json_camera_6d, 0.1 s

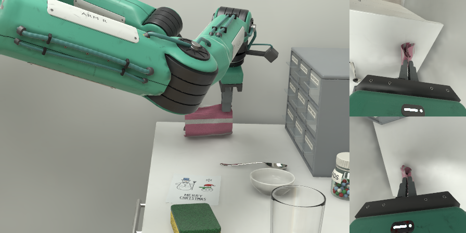R 120 -27 1361, -1 81 59, 6 59 -80, 3. L 39 -31 1361, 32 75 57, -1 -60 80, 4. Camera 440, 2 -96 -28
{"right": {"position": [0.120, -0.027, 1.361], "rotation": [0.998, -0.028, 0.055, 0.061, 0.591, -0.804], "gripper": 0.003}, "left": {"position": [0.039, -0.031, 1.361], "rotation": [-0.948, 0.259, 0.185, -0.009, -0.603, 0.798], "gripper": 0.004}}

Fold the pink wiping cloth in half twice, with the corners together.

{"right": {"position": [0.119, 0.000, 1.341], "rotation": [0.998, -0.031, 0.053, 0.061, 0.626, -0.777], "gripper": 0.000}, "left": {"position": [0.038, -0.006, 1.341], "rotation": [-0.947, 0.252, 0.198, -0.009, -0.638, 0.770], "gripper": 0.005}}
